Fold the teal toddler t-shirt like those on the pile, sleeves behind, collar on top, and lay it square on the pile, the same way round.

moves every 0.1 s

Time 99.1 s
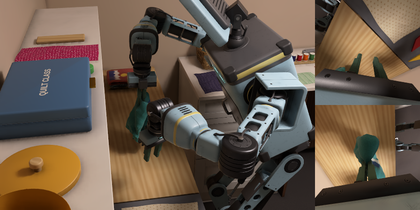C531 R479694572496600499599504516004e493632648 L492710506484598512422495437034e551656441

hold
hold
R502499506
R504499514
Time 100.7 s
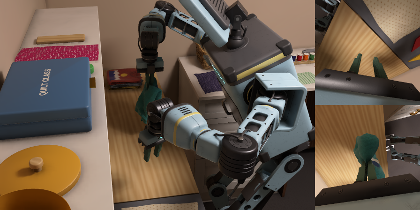C531 R488693605499600500599501516004e504634680 L492710506484598512422495437034e551656441

R507500533
R506500534501500498500e520506529
R506500535501500498500e522505527
R506500535501500498500
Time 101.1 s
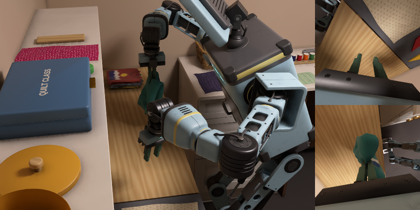C531 R490693620501600500599499517004e513637693 L491710506484598512422495437034e551656441

R506500536501500498500
R505499537501501498500
R505500537
R505500537501500498500
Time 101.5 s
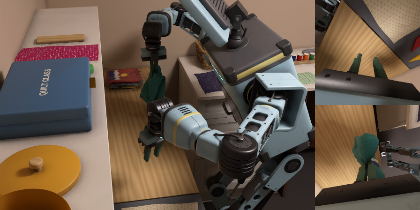C531 R493693636504600501599496516004e524643704 L492710506484598512422495437034e551656441

R504499537
R504499537501500498500
R503500538501500498500
R503500538501500498500
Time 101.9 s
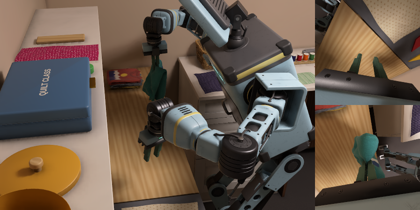C531 R495693652507600501598493516004e536649713 L492710506484598512422495437034e551656441

R502500538501500498500
R501499537501500498500
R500499537501500498500
R500500536501500498500
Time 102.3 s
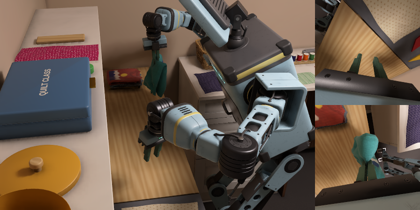C531 R496693668510600502598490517004e546655717 L492710506484598512422495437034e551656441

R499500536
R499500535500501499500
R499501535500501498500
R498501534501500498500
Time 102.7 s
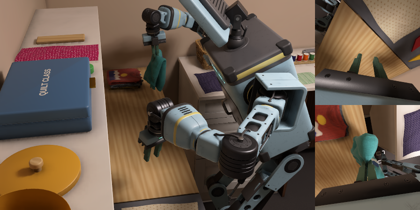C531 R495693684512599501598488516004e553659719 L492710506484598512422495437034e551656441

R497501533
R497501533501500499500
R497502532e507506501
R497502531501500499500e505505501
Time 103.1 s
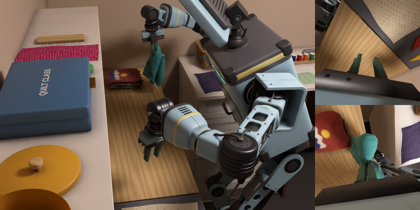C531 R494694698514599502598486516004e557661720 L492710506484598512422495437034e551657441

R496502530e504503500
R496501529500500499500e502501500
R496502528e501501500
R496502527501500499500e500500500
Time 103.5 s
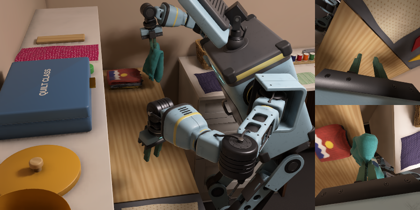C531 R493695711515599502598485516004e558662720 L492710506484598512422495437034e551657441

R496502525501500499500e499499500
R496502523e498498499
R496502521501500499500e497498499
R496502520e496498499
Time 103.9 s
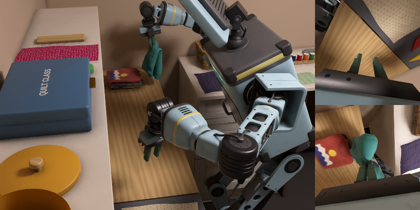C531 R491696721516599503597484516004e557661720 L492710506484598512422495437034e551657441

R496502519500500499500e496498499
R496501517e496498499
R498501510e498499499
Re500500500
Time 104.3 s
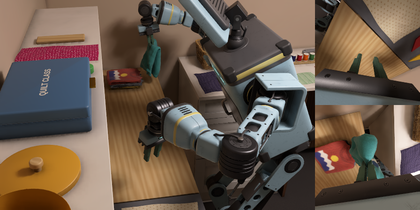C531 R490697728517599503597483516004e555660720 L492710506484598512422495437034e551657441

hold
hold
hold
hold
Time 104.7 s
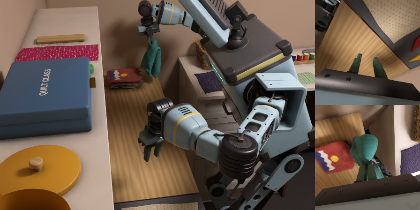C531 R490697728517599503597483516004e555660720 L492710506484598512422495437034e551657441

R500504499
R500509498
R500512498
R500512498
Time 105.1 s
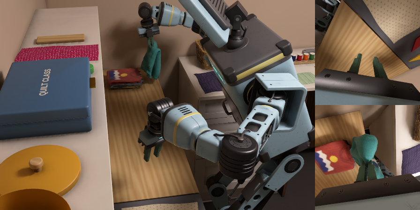C531 R490700727517599503597483516004e556661720 L492710506484598512422495437034e551657441

R499511498
R498508498
R497504498
R495501498
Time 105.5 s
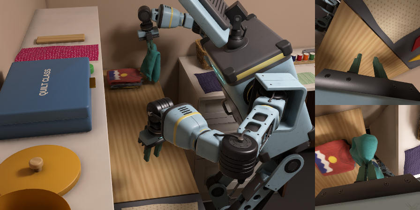C531 R489703726517599503597483516004e556661720 L492710506484598512422495437034e551657441

R491500498500500501500
R488500497
R485499497
R482499497
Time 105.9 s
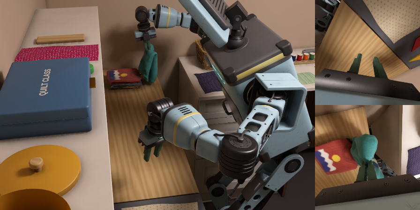C531 R485703725516599503597484516004e552659719 L492710506484598512422495437034e551657441

R480500497500500501500
R479500496
R478500496499500501500e482491495
R478500496499500501500e482489493 Le500497500
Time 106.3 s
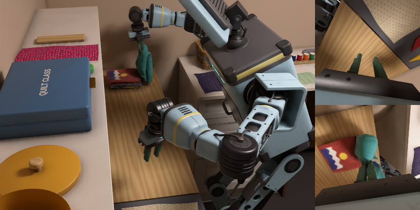C531 R476703724515599502598485516004e544656716 L492710506484598512422495437034e551656441

R479500497500500502500e484491493
R481501497500500503500e486495494
R482502497500500503500
R481503496499500504500
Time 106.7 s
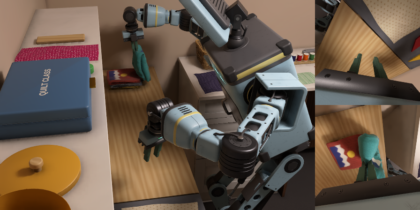C531 R467704723511599502598489516004e537653714 L492710506484598512422495437034e551656441

R481505496499500504500
R482506497499500504500
R482507497499500504500
R482508496499500504500
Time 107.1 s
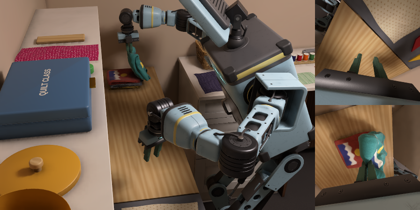C531 R459706721505600501599495516004e532653711 L492710506484598512422495437034e551656441

R482509496500500504500
R483509497500500504500
R484509497499500504500
R485510497499500504500
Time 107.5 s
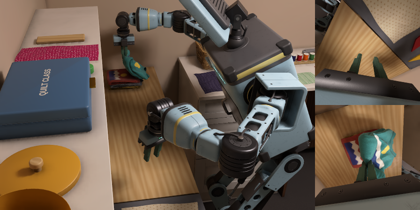C531 R452710720500600500599500516004e528654709 L492710506484598512422495437034e551656441

R485511498499500504500
R486512498
R487513498500500503500e491501495
R487513497500500503500e492499494
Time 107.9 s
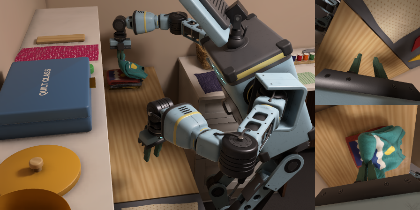C531 R446715719496600499599504516004e524655706 L491710506484598512422495437034e551656441

R488512498499500503500e492502494
R489512498499500503500
R490514498500500503500
R491512498
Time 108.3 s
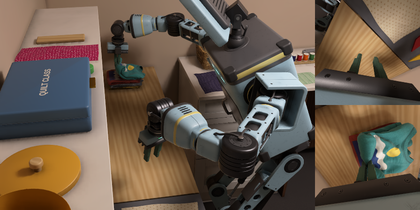C531 R441721718491600499598509516004e520656704 L491710506484598512422495437034e551656441

R492512498499500502500
R492512499499500502500
R493511499500500502500
R493511498500500502500
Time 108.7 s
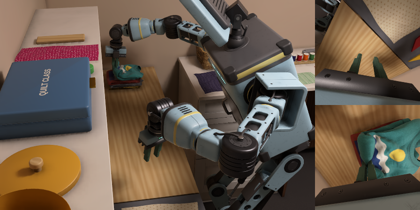C531 R438726718489599498598511517004e518658702 L492710506484598512422495437034e551656441

R494510499499501502500
R495510499
R495509499500500502500
R496509499
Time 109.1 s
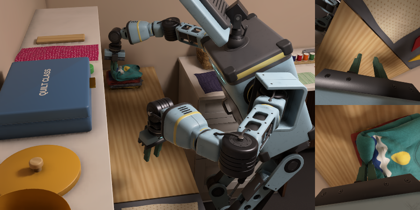C531 R435730717487599498598513516004e516661700 L492710506484598512422495437034e551656441

R498505500
hold
hold
hold
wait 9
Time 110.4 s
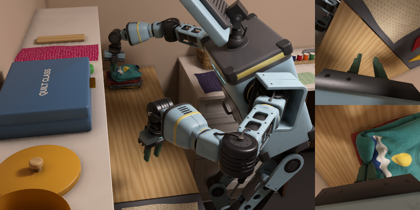C531 R435731717486599498598514516004e515661700 L492710506484598512422495437034e551656441

hold
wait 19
R499502500
R498503500500500499500
R497504499500500498500
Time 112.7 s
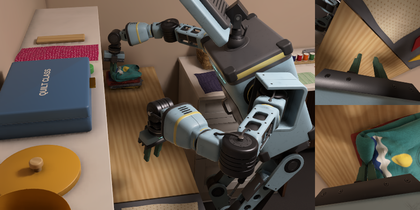C531 R435732717487599498598513516004e515662699 L492710506484598512422495437034e551656441

R496505499500500498500
R497505499
R498504499500500499500
hold
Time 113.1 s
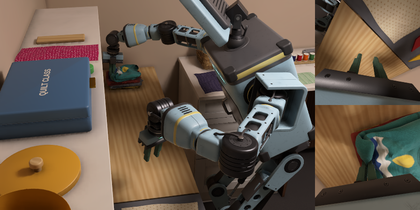C531 R434733717490599498598510516004e511663695 L492710506484598512422495437034e551656441

R499501500
hold
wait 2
R499500500500500500531
R499500500500500501500
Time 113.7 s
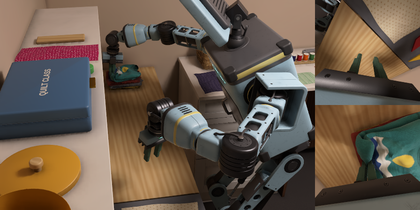C531 R433733717490599498598510516007e511663695 L492710506484598512422495437034e551656441

R498500500
R498499500500500501500
R497499499500500502500
R496499500499500503500
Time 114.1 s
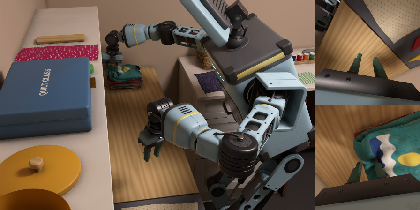C531 R432733717488599498598512516035e511663695 L492710506484598512422495437034e551656441

R493498500499500504500
R490497498499500505500
R488495497499500506500
R488494498499500506500
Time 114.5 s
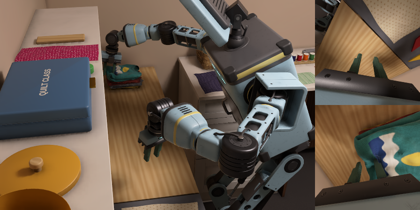C531 R428732716481598497597520516035e511663695 L492710506484598512422495437034e551656441

R490492499499500505500
R491490498499500505500
R492487498499500505500
R493486499499500504500
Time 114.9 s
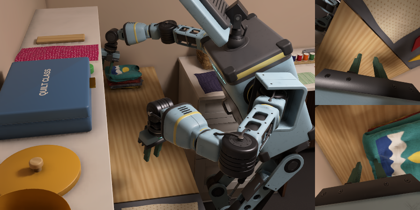C531 R424728715473596495595527516035e512662696 L492710506484598512422495437034e551656441

R494486500500500504500
R496487500500500503500
R500486500
R503485500500500499500e504490503
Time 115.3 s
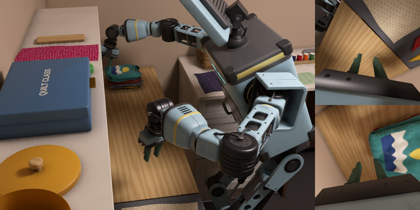C531 R423722715470595495594531516035e513660697 L492710506484598512422495437034e551656441

R507482500500500498500e505487505
R509480500501500498500
R511479500501500498500
R514481499500500497500
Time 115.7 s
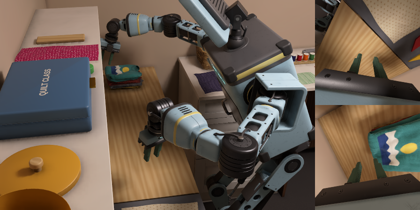C531 R426714715472596496595528516035e516655700 L492710506484598512422495437034e551656441

R516482499501500495500
R517483498501500494500
R519484497501500494500
R521486496501500494500
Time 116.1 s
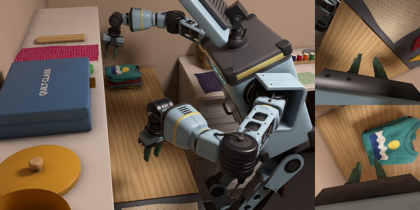C531 R434706714480598497597521516035e521652704 L491710506484598512422495437034e551656441

R521489496501500494500
R520491495501500494500
R518493495501500495500
R516495496501500496500
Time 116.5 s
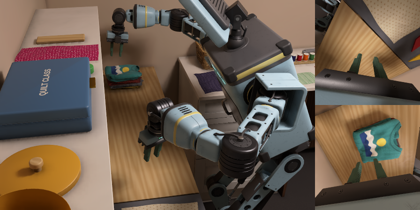C531 R442702712488599498598512516035e526651707 L492710506484598512422495437034e551656441

R510498498
R503499499
hold
hold
